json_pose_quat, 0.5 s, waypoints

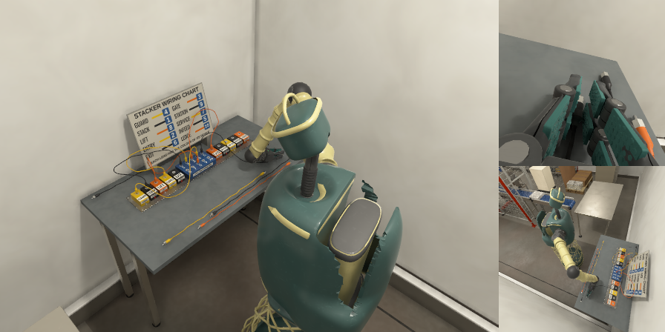R 545 -753 880, -29 -89 -35, -95 31 1, 14. Base. Camera -263 829 2212, 42 -65 -63, -83 -55 1
{"arm": {"position": [0.545, -0.753, 0.880], "rotation": [0.462, 0.484, -0.665, 0.331], "gripper": 0.014}, "base": [0.000, 0.000, 0.000]}

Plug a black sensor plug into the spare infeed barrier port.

{"arm": {"position": [0.608, -0.715, 1.012], "rotation": [0.360, 0.403, -0.790, 0.289], "gripper": 0.000}}
